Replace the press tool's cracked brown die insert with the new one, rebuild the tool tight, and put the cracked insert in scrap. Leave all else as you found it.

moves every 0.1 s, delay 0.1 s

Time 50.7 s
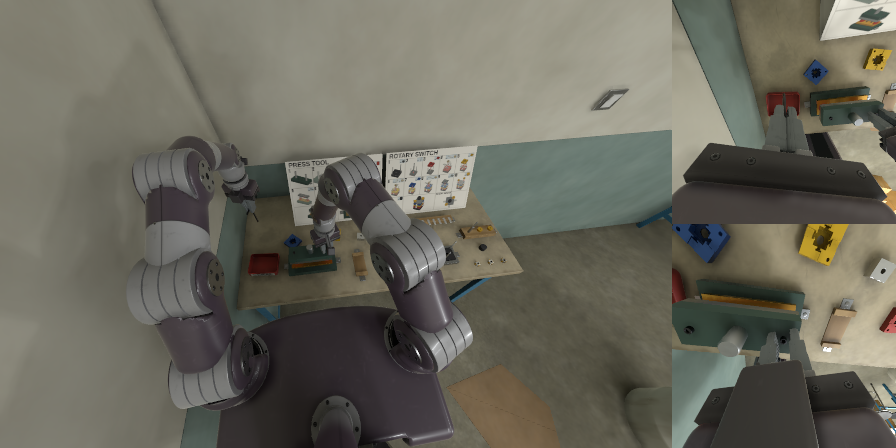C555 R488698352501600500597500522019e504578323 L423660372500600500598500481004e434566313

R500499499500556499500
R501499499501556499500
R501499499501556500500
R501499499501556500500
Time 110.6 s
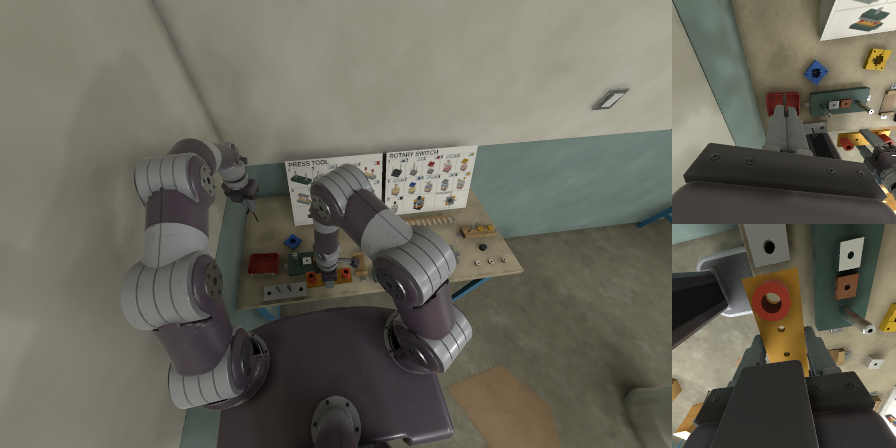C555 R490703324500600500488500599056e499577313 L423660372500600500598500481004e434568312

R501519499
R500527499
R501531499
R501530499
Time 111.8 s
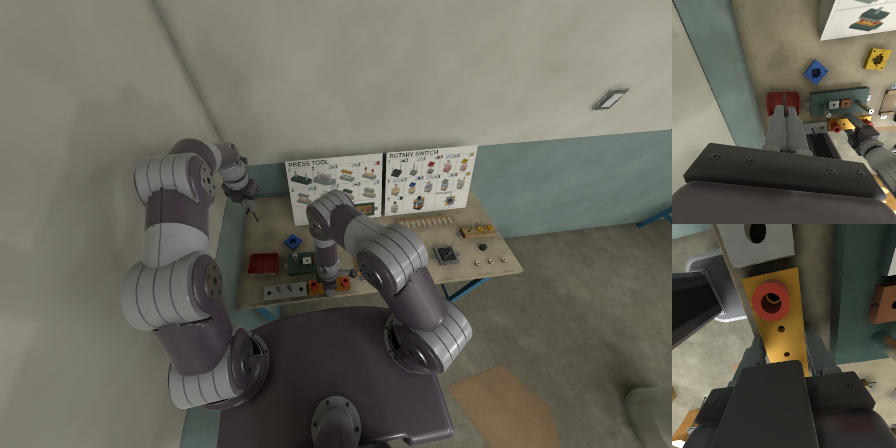C555 R490726325500600500488500599056e494599319 L423660372500600500598500481004e434568312

hold
R501501499501500500516
R501500499
hold
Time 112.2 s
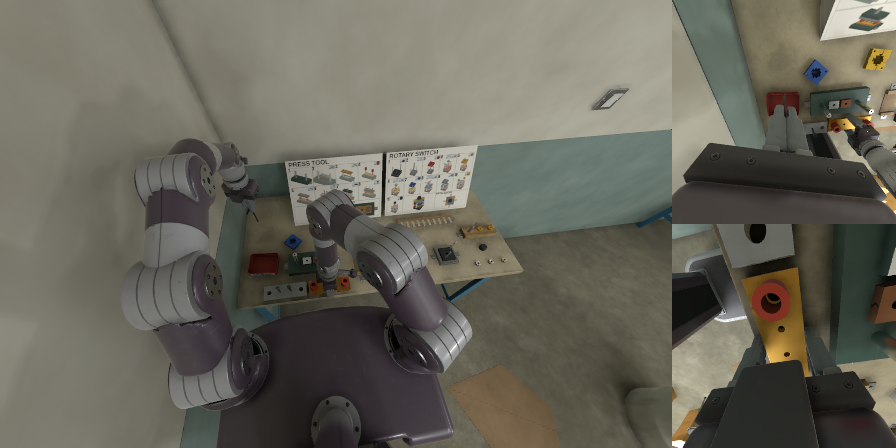C555 R490726325500600500488500599071e494599319 L423660372500600500598500481004e434568312

hold
hold
R500487499500500500500e507489493 Le500500501
R501472499e509475490 Le500501501
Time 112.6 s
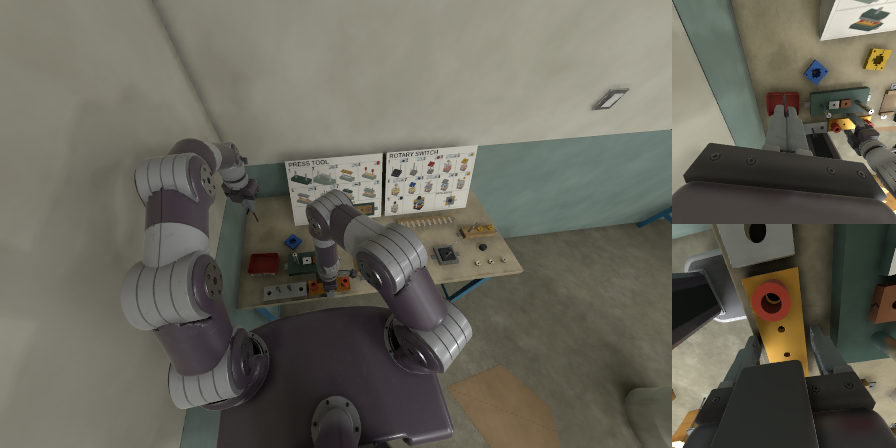C555 R490726324500600500488500599072e495597318 L423660372500600500598500481004e434567312

R501458499e512462487
R501450498e512455486 Le500501501
R501448499
R499452502
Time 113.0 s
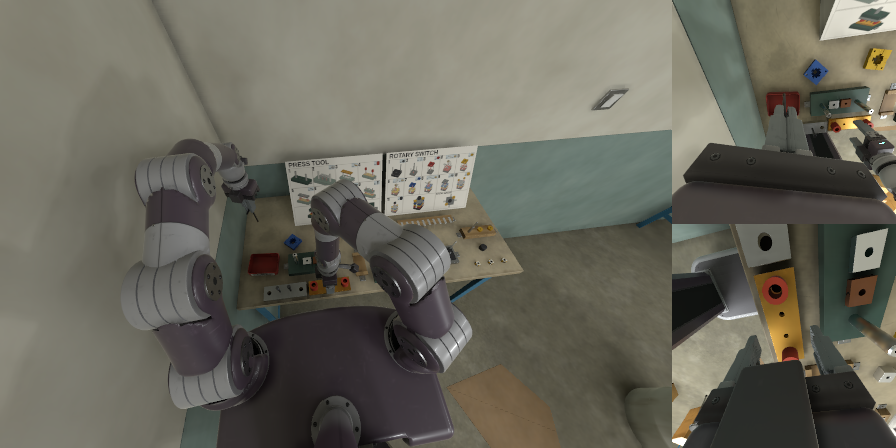C555 R490708325500600501488499599072e500580312 L423660372500600500598500481004e434568312

R493465510
R486479519
R478490531
R471496539
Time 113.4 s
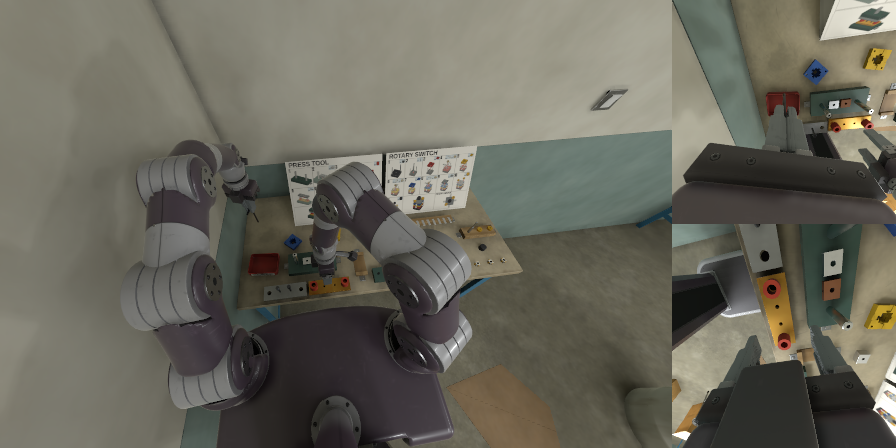C555 R486696331500600500488500599072e501573312 L423660372500600500598500481004e434568312

R470501540
R472505537500500501500
R480516527
R489527515
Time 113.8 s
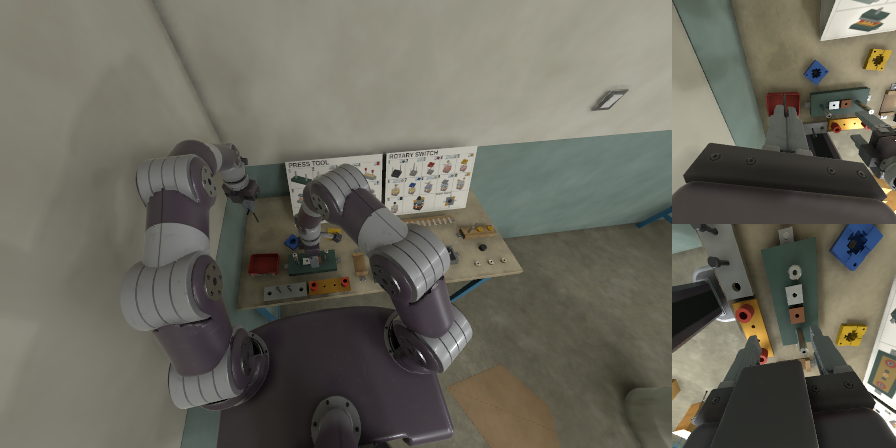C555 R473699348500600499488501599072e497583318 L423661372500600500598500481004e434568312

R496531506
R500528502
R501517499
R501506499
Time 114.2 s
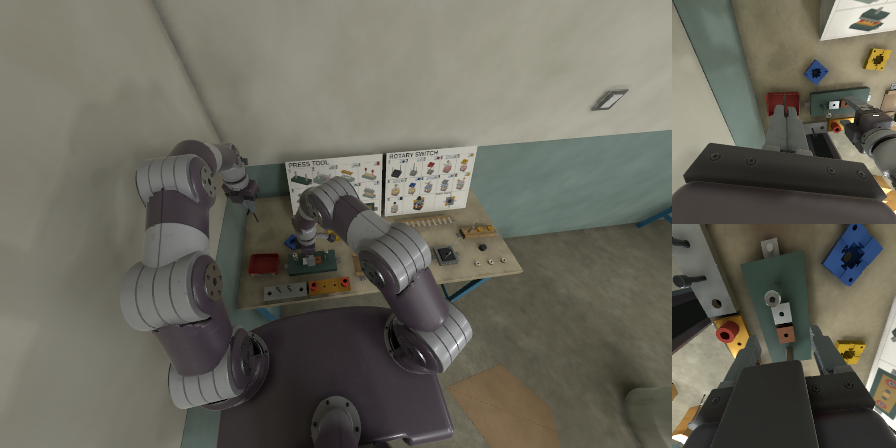C555 R472710350500600499488501599072e495593321 L423661372500600500598500481004e434568312

R501500499
hold
R503501499500500500476 Le500506499
R511508500
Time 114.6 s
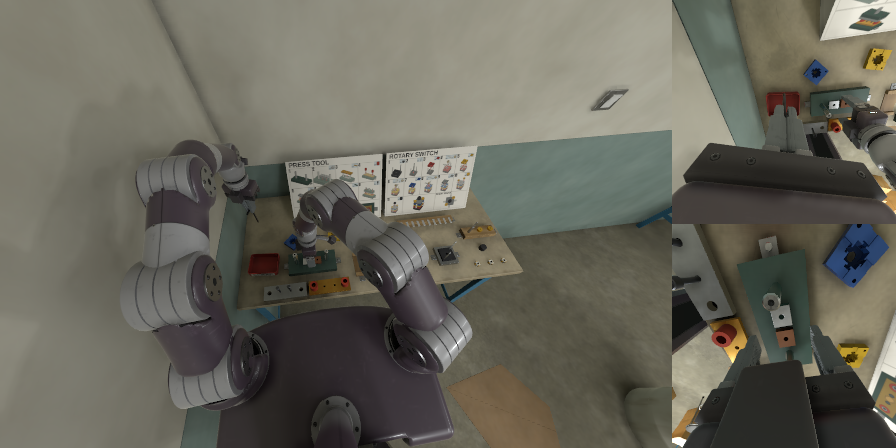C555 R472710350500600500488500599064e495592321 L423660372500600501598500481004e434568312

R518516501
R514521501
R508523500
R503514500501500500500
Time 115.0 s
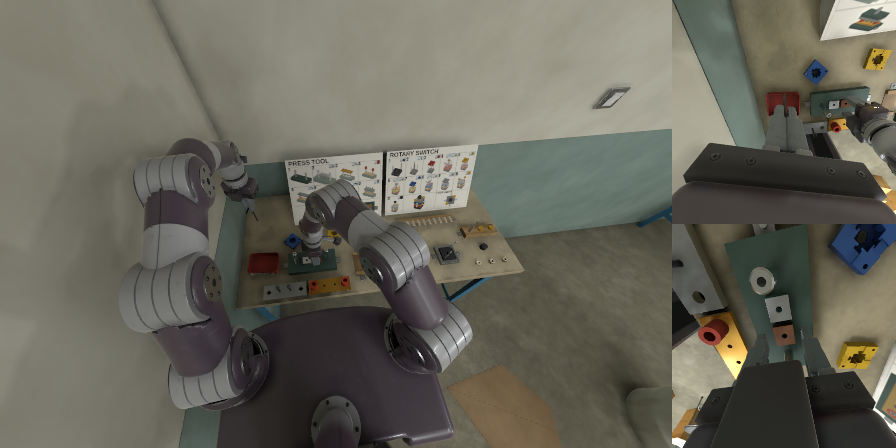C555 R477716350500600500488500599048e496598323 L423659372500600500598500481004e434567311

R501504499
hold
hold
R500499499
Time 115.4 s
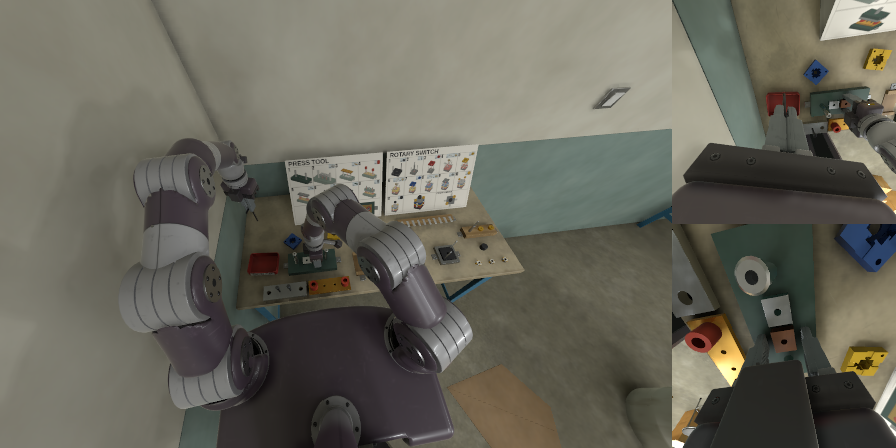C555 R478718350500600500488500599048e496599323 L423659372500600500598500481004e434567311

R500500499500500500460
R500499499500500500460
R500499499500500500466
hold
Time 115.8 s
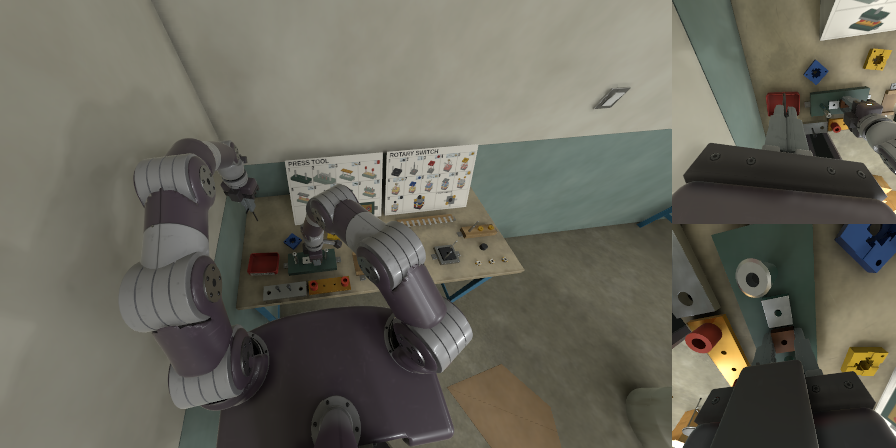C556 R477719350500600500488500599030e496599323 L423659372500600500598500481004e434567311

hold
hold
R501490499
R501481499
R501476502
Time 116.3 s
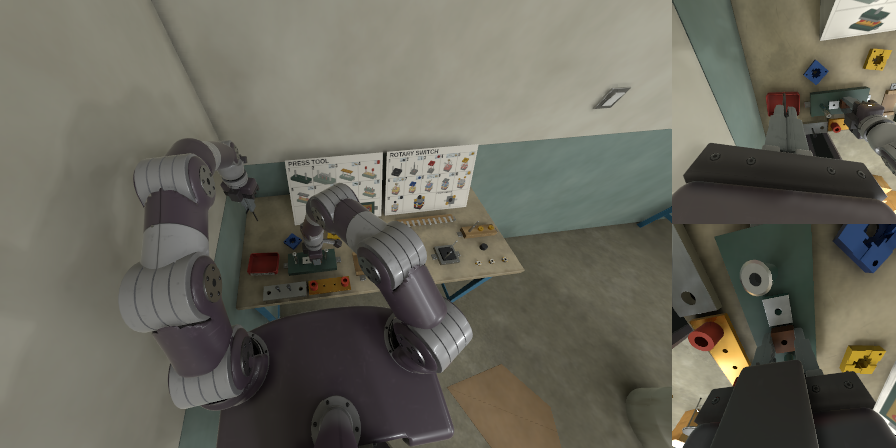C556 R477715350500600500488500599030e497596322 L423659372500600500598500481004e434567311

R500477507
R499483520
R499490534
R499496545
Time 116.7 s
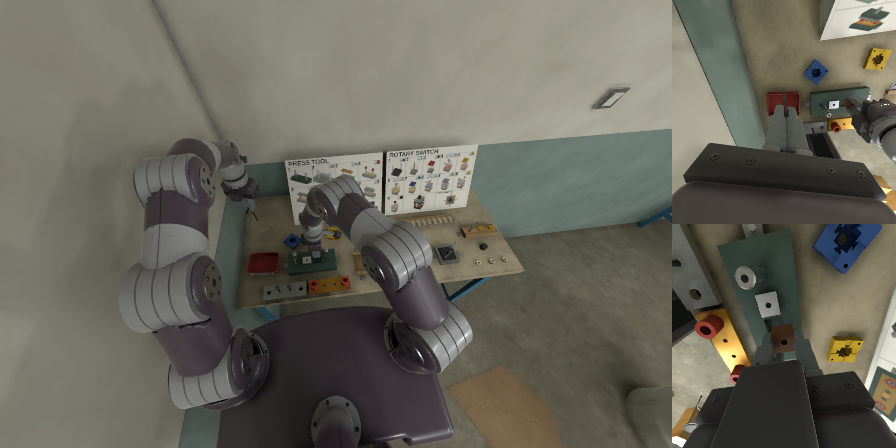C555 R477708359500600500487500599030e499593325 L423659372500600501598500481004e434567312

R498500549
R498508541
R499516530
R500524515
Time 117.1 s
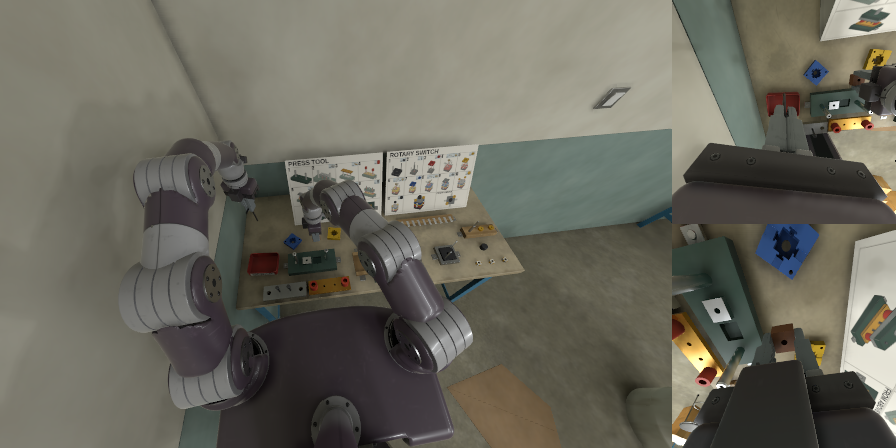C556 R476712376500600499488501599030e501606331 L423659371500600500598500481004e434567311

R501527505
R501522500
R500513500
R500509499
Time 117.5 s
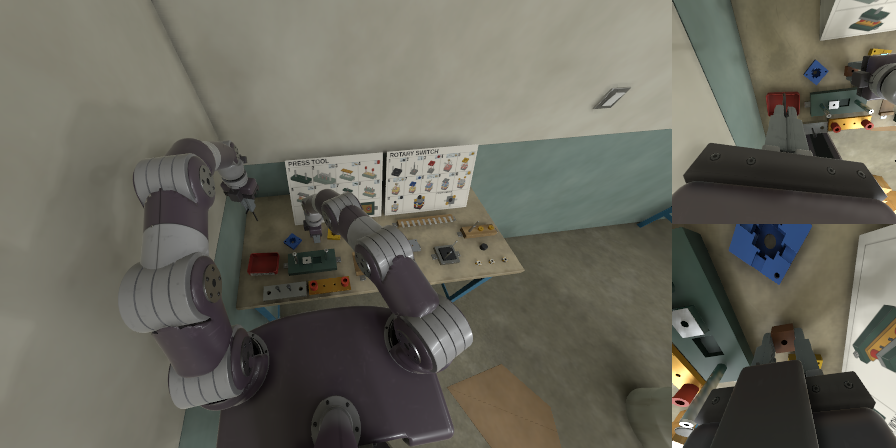C556 R476721378500600500488500599030e501616332 L423659371500600500598500481004e434567311

R501508499
hold
hold
hold
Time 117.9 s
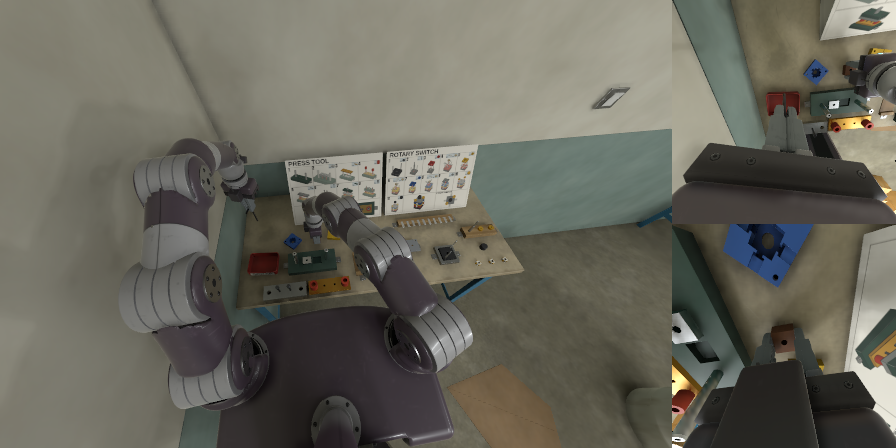C555 R476723378500600500488500599030e501618333 L423659372500600500598500481004e434567311

R501501498500500500518
R501500498
R501499499
hold
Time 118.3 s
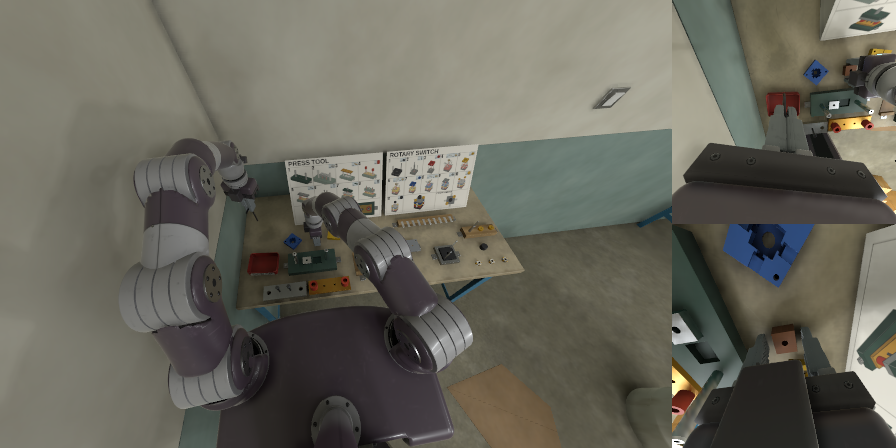C556 R476723378500600500488500599048e501618332 L423659372500600500598500481004e434567311

hold
hold
hold
R501487499
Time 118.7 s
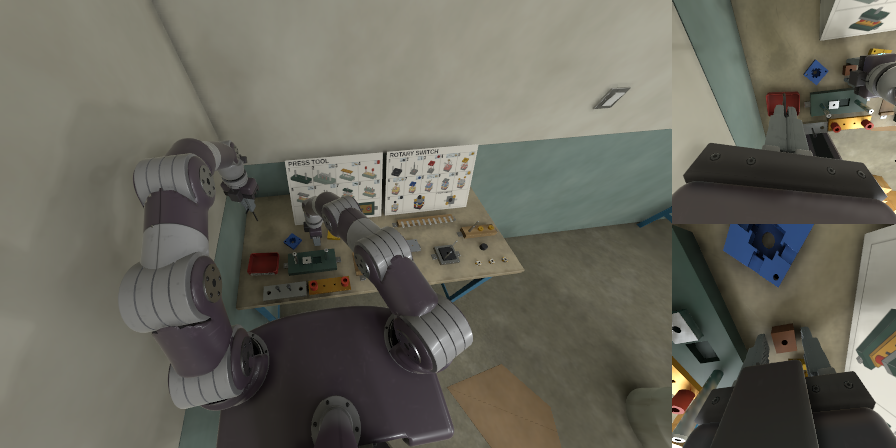C555 R476723378500600500488500599048e501618332 L423659372500600500598500481004e434567311

R503475499
R509471499500501500500
R519476500500502500500
R534485502500504500500
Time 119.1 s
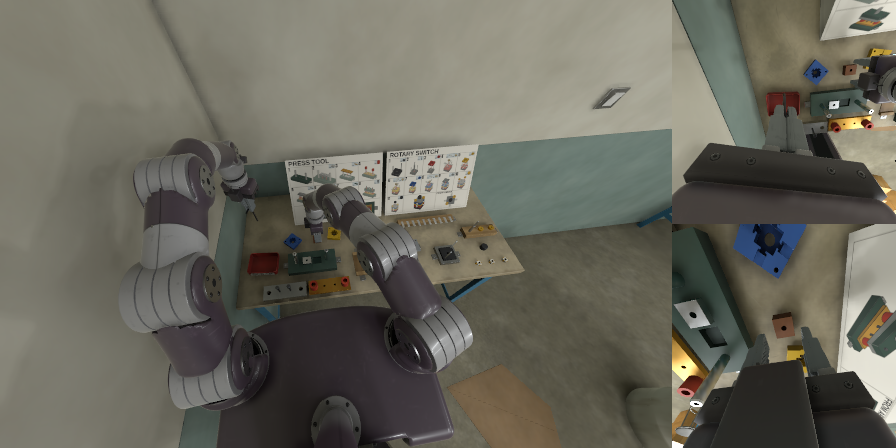C555 R480713378500600501489499599048e503607333 L423659372500600500598500481004e434567311

R547493504499505500500
R553497505499506500500
R555498505500507500500
R556498504500507499500
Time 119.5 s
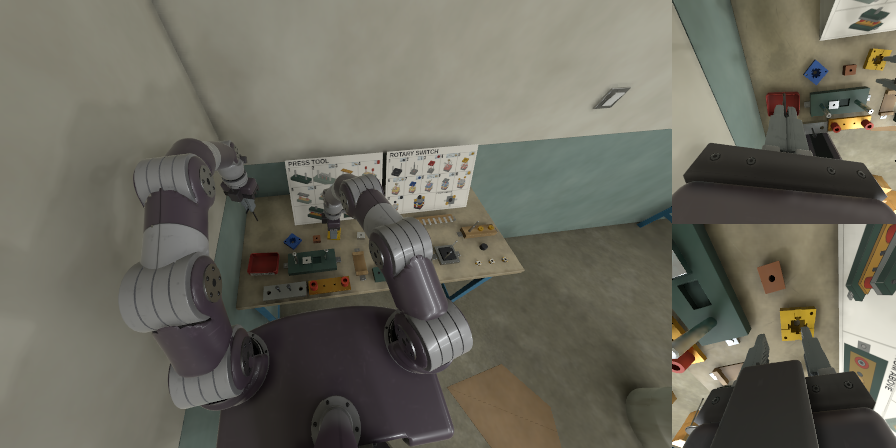C556 R501711380499600500498500600048e515600336 L423659372500600500598500481004e434567311

R555497504500506499500
R553498503500506499500
R547501504500505500500
R534509502500504499500
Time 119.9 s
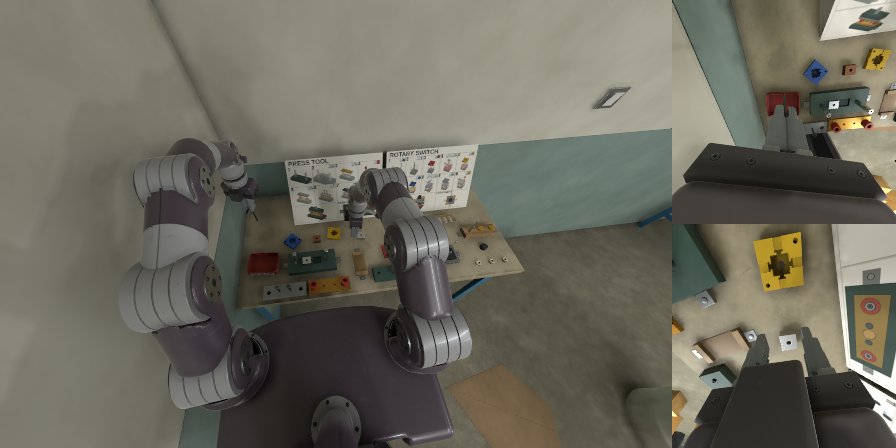C555 R522711382499600500506500600048e528598338 L423659372500600500598500481004e434567311

R520515501500502499500
R508511500
hold
hold
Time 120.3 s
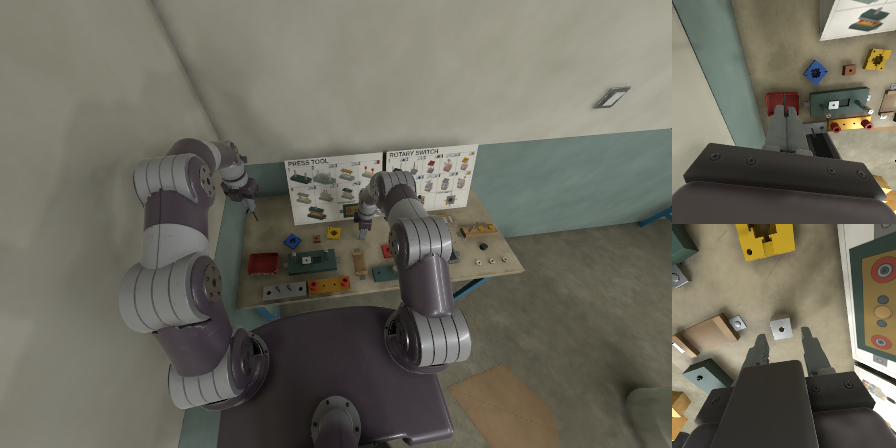C556 R527715382500600500508500600048e531602339 L423659372500600500598500481004e434567311

hold
hold
hold
R498506498
R496513497500499500500
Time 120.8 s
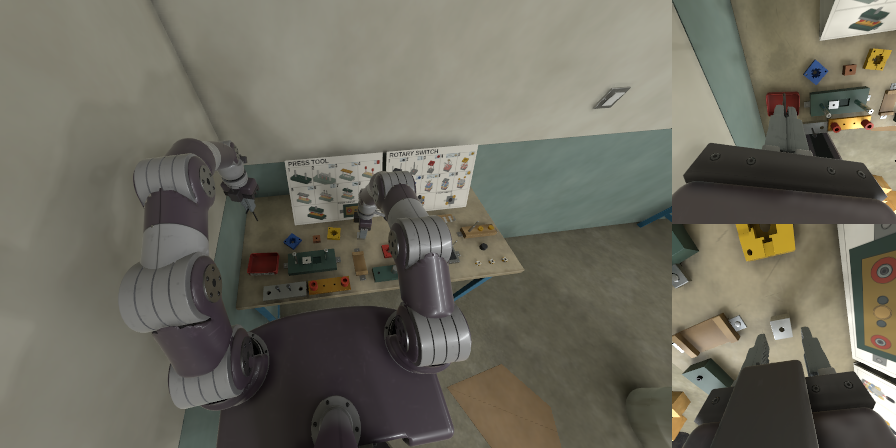C556 R527715382500600500508500600048e531603339 L423659372500600500598500481004e434567311

R497517497
R499515499
R500509499
hold
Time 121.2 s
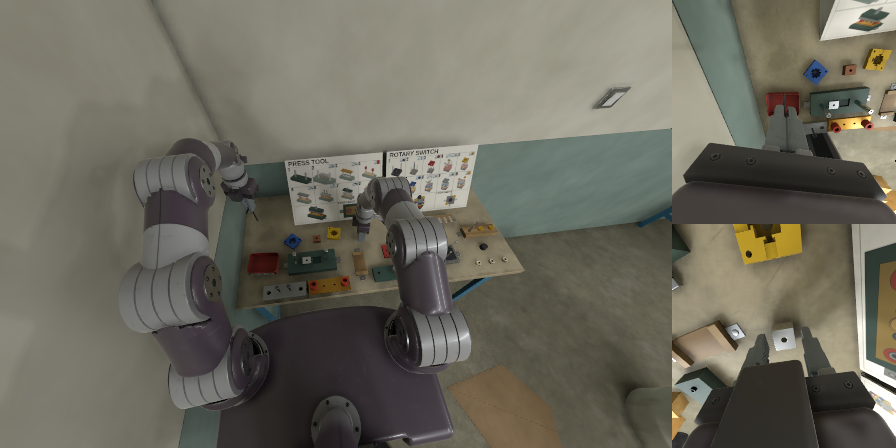C556 R526722381500600500507500600048e530609340 L423659372500600500598500481004e434567311

R500499499
R500499498500500500460
R500499499500500500460
R500499499500500500463
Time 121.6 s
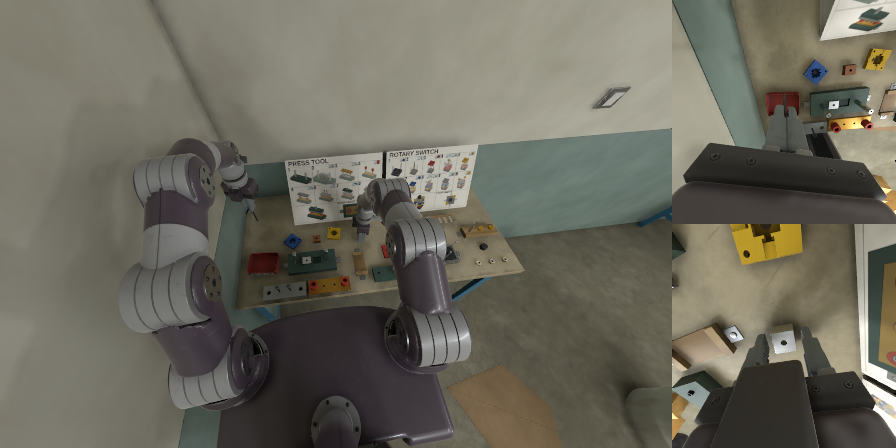C556 R526722381500600500507500600030e530609340 L423659372500600500598500481004e434567311

hold
hold
hold
R501487499
R501473499
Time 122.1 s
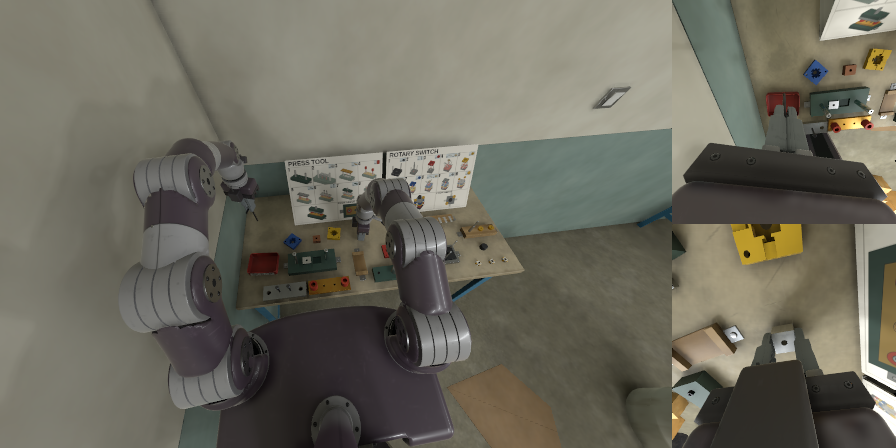C556 R526721381500600500507500600030e530607339 L423659371500600500598500481004e434567311

R500457499
R500449498
R499445498
R498449497
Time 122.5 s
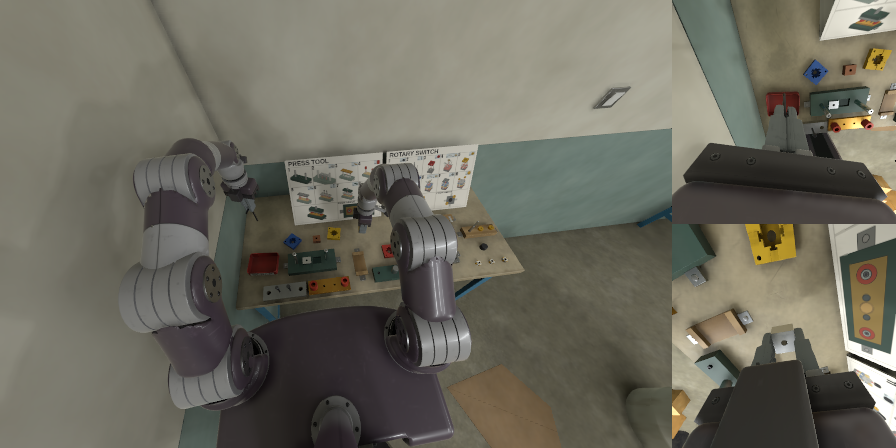C556 R526702381500600500507500600030e531590336 L423659372500600500598500481004e434567311

R491461494499499501500
R482476488498498501500
R470487479496496502500
R460494472495495503500
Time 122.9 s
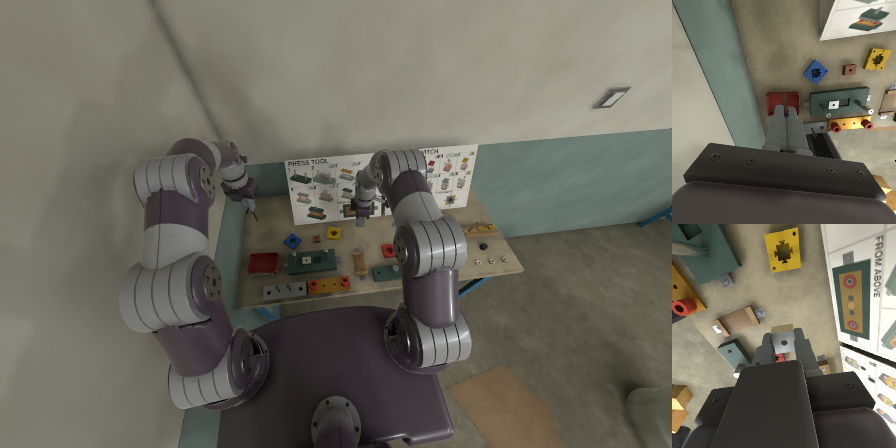C556 R518690376499600498504502600030e527580331 L423659372500600500598500481004e433567311

R454498469495494504500
R452499468496494504500
R453499467496494504500
R453498468496494504500
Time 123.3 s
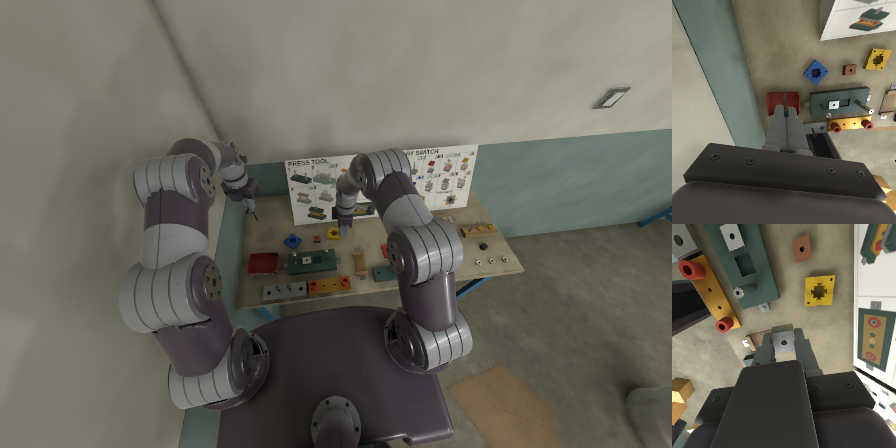C556 R499690364494599492496508600030e517578327 L423659372500600500598500481004e434567311

R454499468495495505500
R456501470495495505500
R464508475496496504500
R475518482498497503500
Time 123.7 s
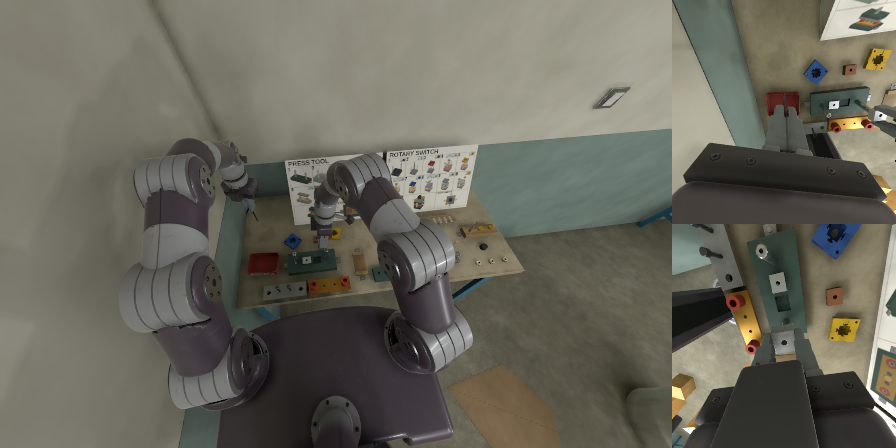C555 R480692352490598485488514598030e507579323 L423659372500600500598500481004e434567311

R486533490499498502500
R495544496
R500542499
R501532500
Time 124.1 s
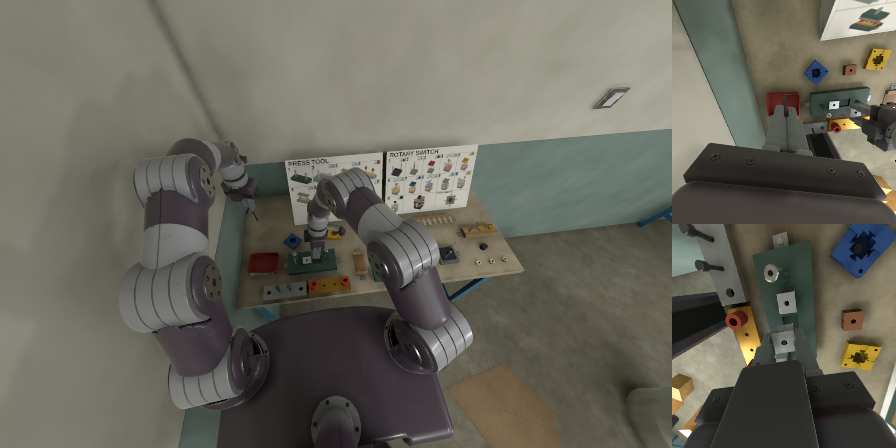C556 R477707350489598483486515598030e503592326 L423659372500600500598500481004e434567311

R501517499
hold
R500499499
hold
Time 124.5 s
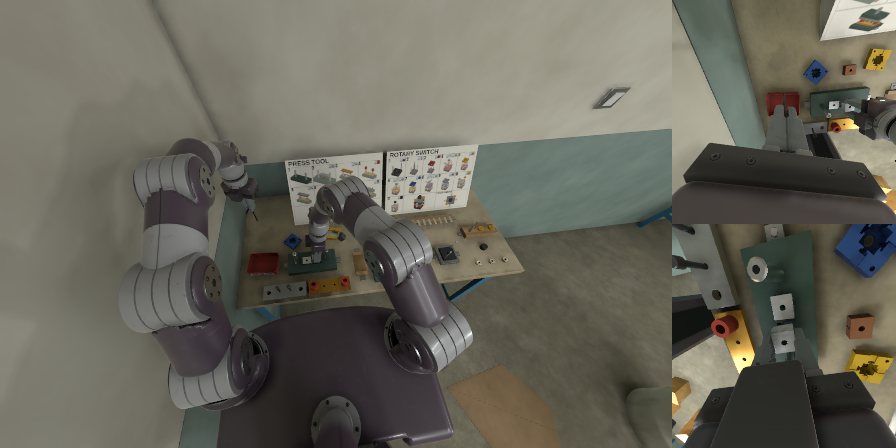C555 R477712350489598484486514598030e502596327 L423659372500600500598500481004e434567311

R501500500
R502504500
R502508500
R502508499
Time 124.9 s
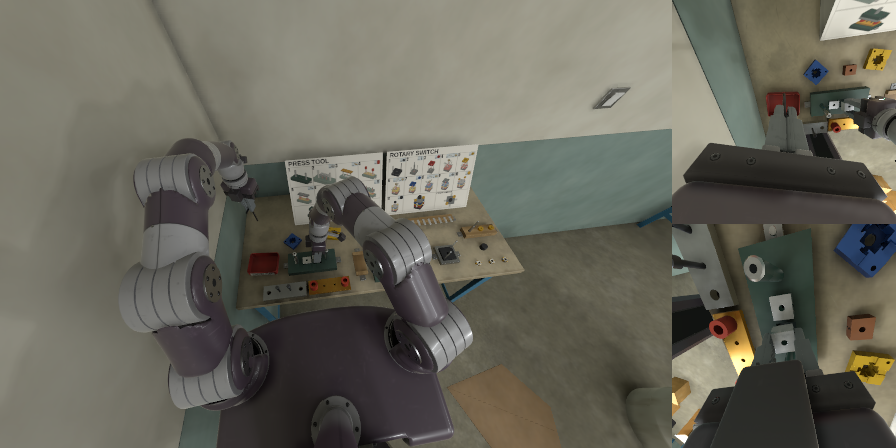C556 R477714350489598484486515598030e502598327 L423659372500600500598500481004e434567311

R501505499
R502502501
R503500503501500500500
R503500502504500497500
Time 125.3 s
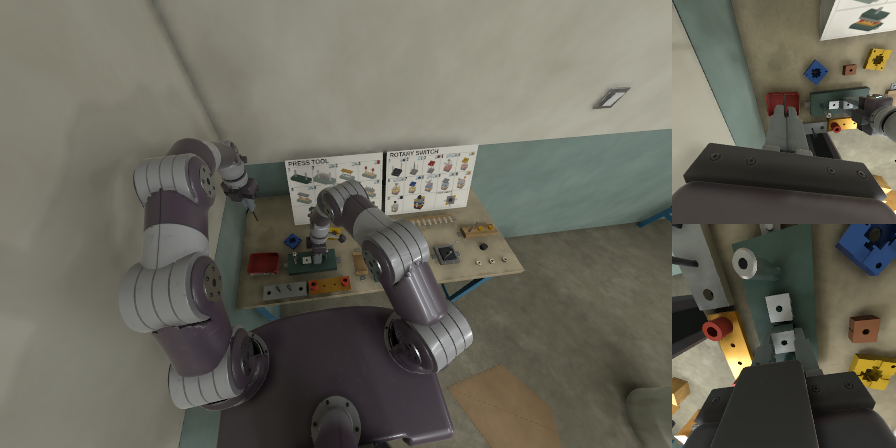C555 R478716351489598484486514598030e502600328 L423659372500600500598500481004e434567311

R502501500508501493500
R502502499511500492500
R501502499510500493500
R501502499506500496500
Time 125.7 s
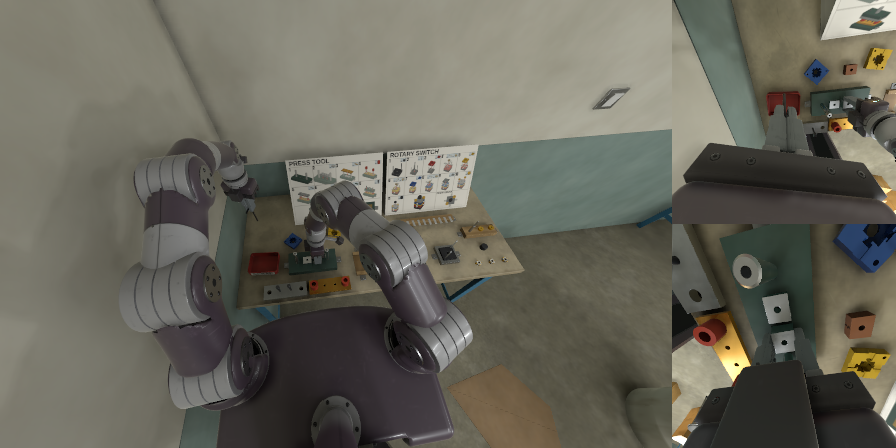C555 R478717351500600498488502599030e498598325 L423659372500600500598500481004e434568312

R501502499
hold
hold
hold
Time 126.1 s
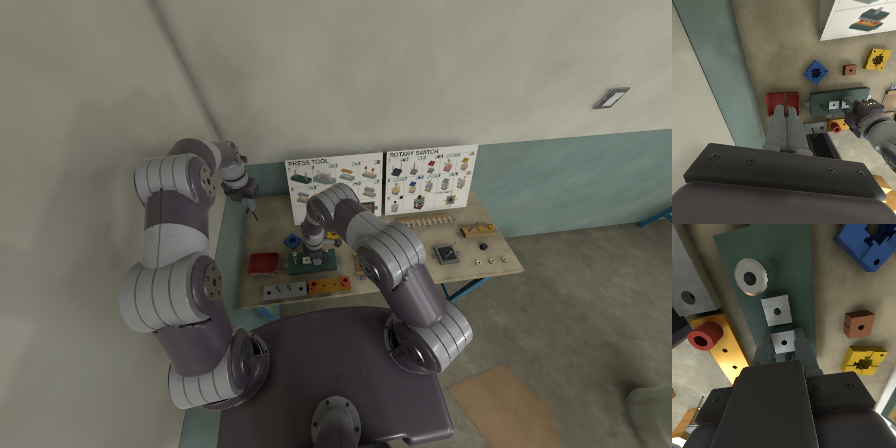C555 R478718351500600499488501599030e497598324 L423659372500600500598500481004e434567311

R501502499
R501504499
R501503499
hold
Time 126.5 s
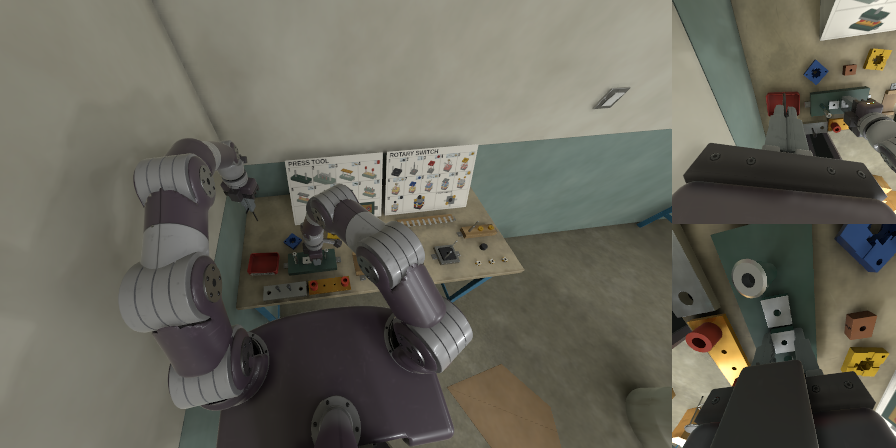C555 R477719351501600499488501599030e496599324 L423659372500600500598500481004e434567312

R501501499500500500500
hold
hold
R501501499500500500518
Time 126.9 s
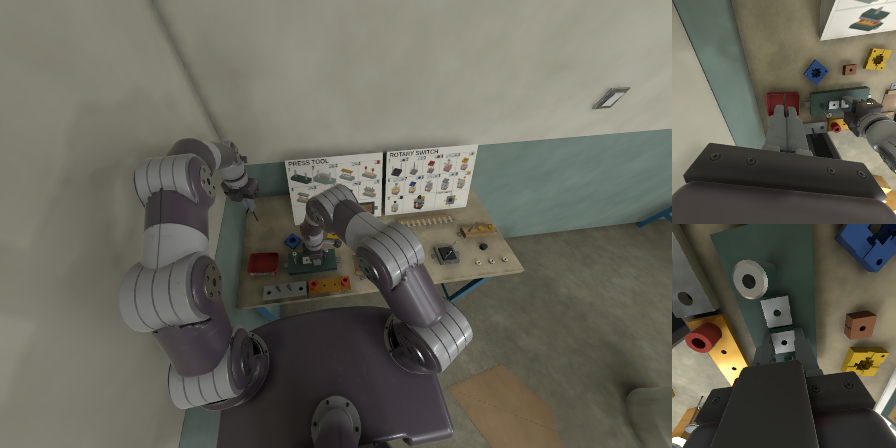C555 R477719351501600499488501599030e496599324 L423659372500600500598500481004e434568312

hold
R501500501
hold
R501500499
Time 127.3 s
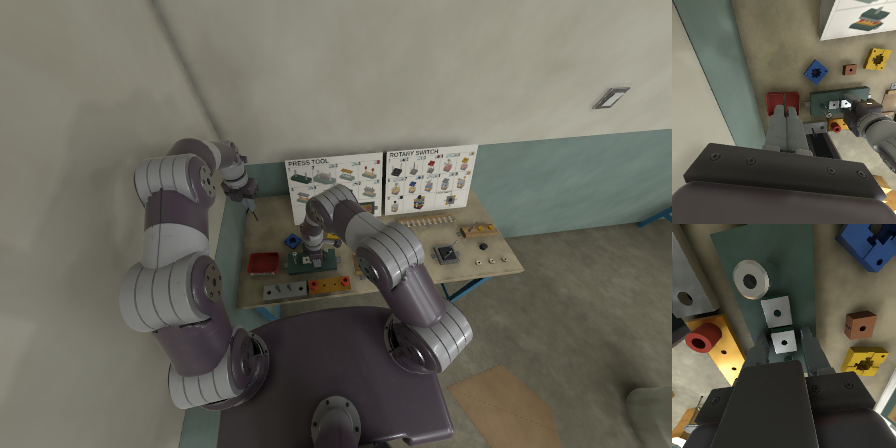C555 R477719351501600499488501599047e496599324 L423659372500600500598500481004e434568311

hold
hold
R501486499500500500524
R501470499
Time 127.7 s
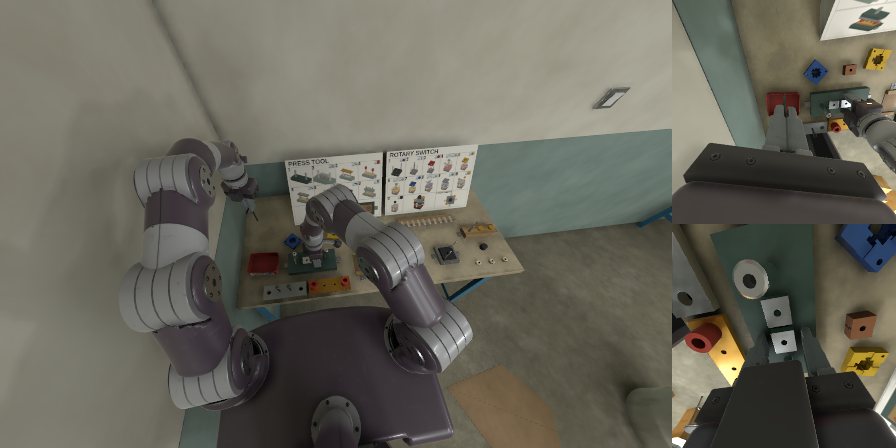C556 R477715351501600500488500599072e496598323 L423659372500600500598500481004e434568311

R501454499
R502447497
R505454491
R509469482499500500500
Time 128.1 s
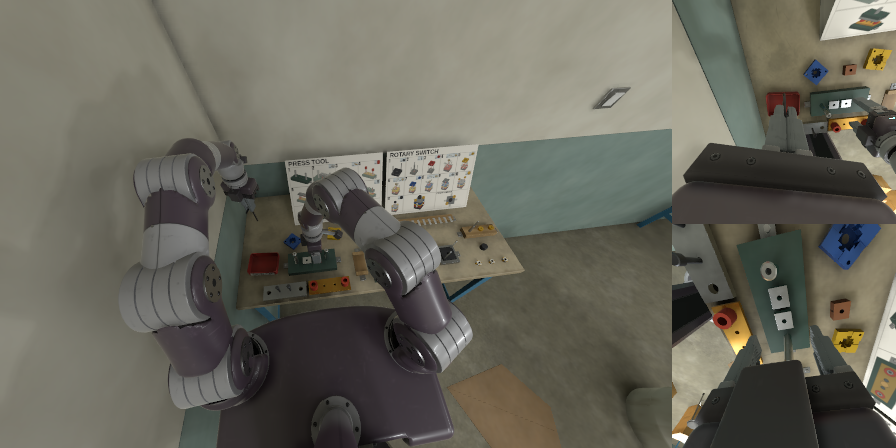C555 R478698349501600500488500599072e500581319 L423659372500600500598500481004e434567311

R517484468
R523494456
R525501452500500500500
R523507455
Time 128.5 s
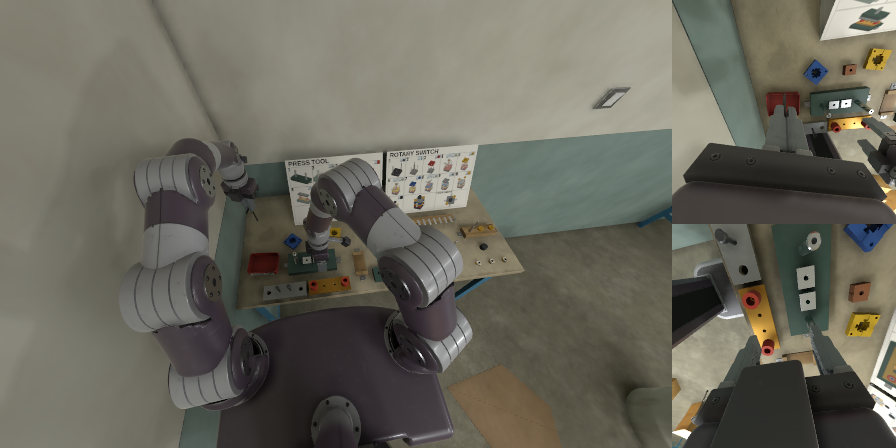C555 R486694333500600500488500599072e502572311 L423659372500600500598500481004e434568311

R516522469
R509535483
R504539494
R502534498
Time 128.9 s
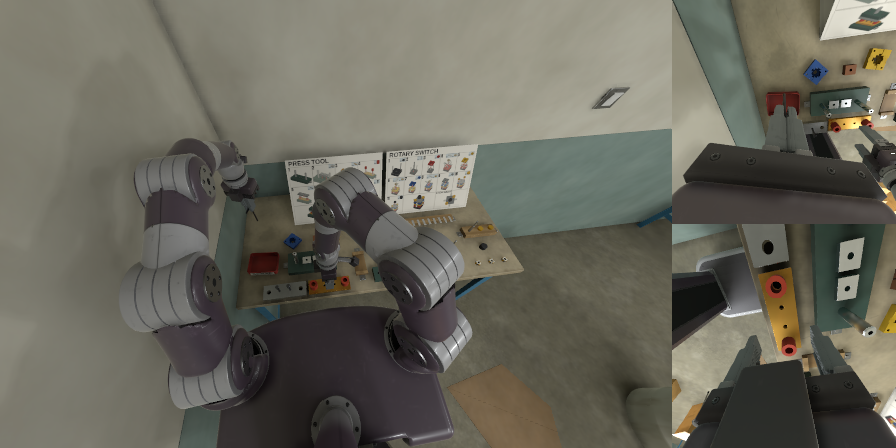C555 R490707325500600500488501599072e499581313 L423659372500600500598500481004e434568312

R501520499
hold
hold
hold
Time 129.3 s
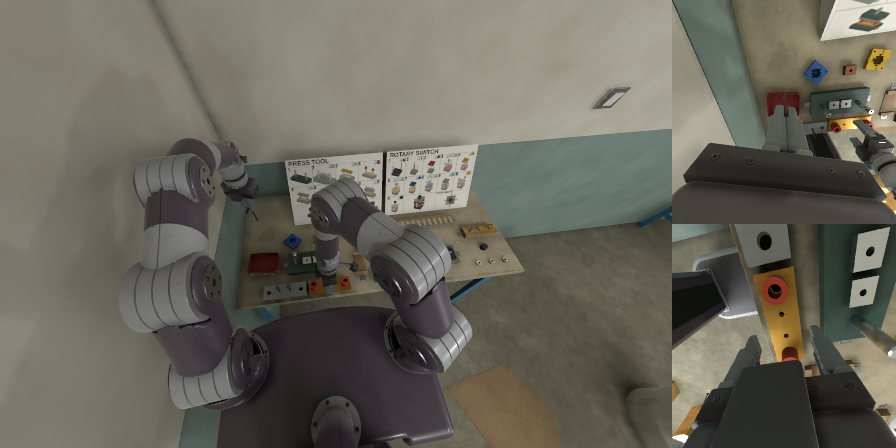C555 R490712325500600500488500599072e498586314 L423659372500600500598500481004e434567311

R500512500
R500524500e498525503 Le500500501
R501529499e500529501 Le500499501
R501526499501500501500e501527499 Le500499501
